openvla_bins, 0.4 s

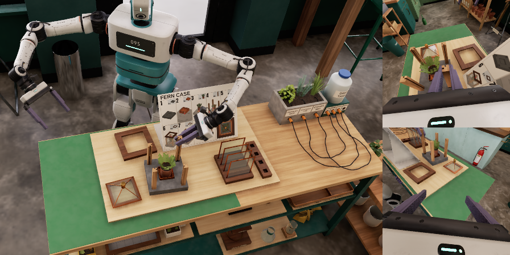R -632 -45 1820, 59 77 24, -53 60 -60, 128. L -61 63 1815, -82 49 30, -22 -75 62, 19. Base. Camera 1600, 11 -65 -75

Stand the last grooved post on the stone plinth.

128 128 128 128 128 128 254 127 130 129 128 128 128 0 128 128 128
